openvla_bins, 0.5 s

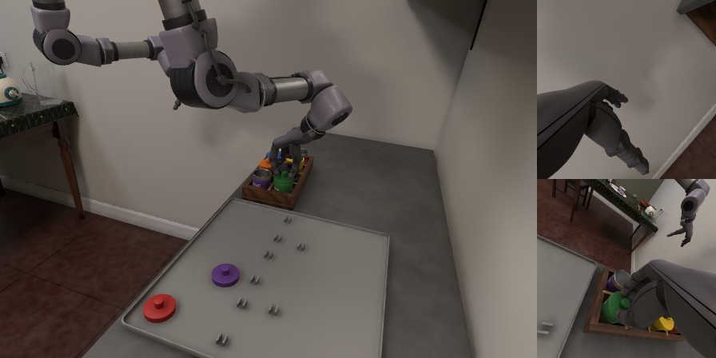R 44 -19 915, -4 88 48, -81 -31 50, 25, tips 15 27 125, 22 68 126, 5 67 125, -11 41 63, -27 38 57. L -316 -298 1314, -36 62 70, -51 50 -70, 96, tips 15 12 123, 26 -105 124, 5 -106 125, -16 -106 122, -40 -102 103. Base. Camera 503, 5 -88 -47

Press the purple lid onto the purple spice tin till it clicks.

116 127 91 128 128 128 71 128 127 128 128 128 127 128 128 128 128 127 130 128 128 129 128 128 128 128 128 128 255 128 128 128 128 128 128 128 128 128 128 128 128 128 128 128 128 128 128
